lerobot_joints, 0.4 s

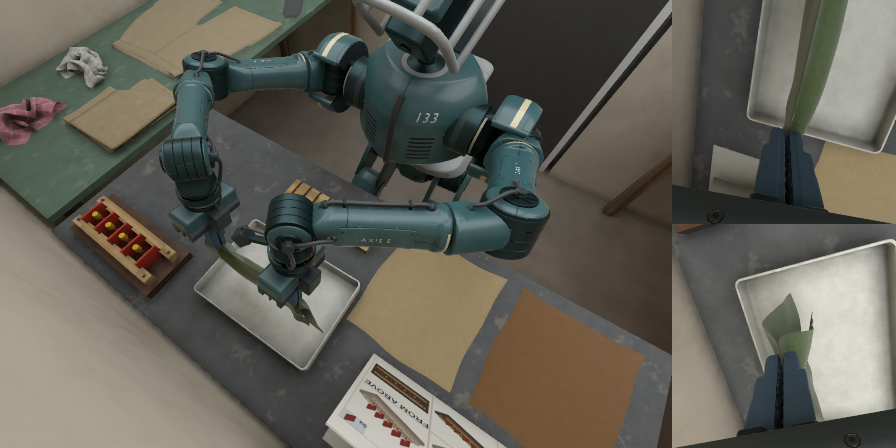R joints 110 30 -90 78 -84 95 -42, 555 -155 1003, 20 0 -98, -98 0 -20, 3. L joints 115 12 -98 68 104 -90 -36, 557 41 1005, 20 0 -98, -98 1 -20, 2. Torso joints 266. Base. Camera 646 223 1576, -38 -31 -87, -57 82 -4
{"right_j1.pos": 109.7, "right_j2.pos": 30.0, "right_j3.pos": -90.1, "right_j4.pos": 78.2, "right_j5.pos": -83.5, "right_j6.pos": 95.3, "right_j7.pos": -41.8, "right_grip.pos": 2, "left_j1.pos": 114.7, "left_j2.pos": 12.2, "left_j3.pos": -98.3, "left_j4.pos": 67.7, "left_j5.pos": 104.0, "left_j6.pos": -89.7, "left_j7.pos": -35.8, "left_grip.pos": 2, "t1.pos": 266.0, "forward.pos": 0.0, "left.pos": 0.0, "turn_left.pos": 0.0}

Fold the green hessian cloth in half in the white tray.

{"right_j1.pos": 106.7, "right_j2.pos": 26.3, "right_j3.pos": -91.1, "right_j4.pos": 69.4, "right_j5.pos": -87.3, "right_j6.pos": 90.7, "right_j7.pos": -47.1, "right_grip.pos": 5, "left_j1.pos": 110.8, "left_j2.pos": 7.9, "left_j3.pos": -99.0, "left_j4.pos": 57.1, "left_j5.pos": 100.1, "left_j6.pos": -86.8, "left_j7.pos": -42.0, "left_grip.pos": 0, "t1.pos": 266.1, "forward.pos": 0.0, "left.pos": -0.2, "turn_left.pos": 0.0}
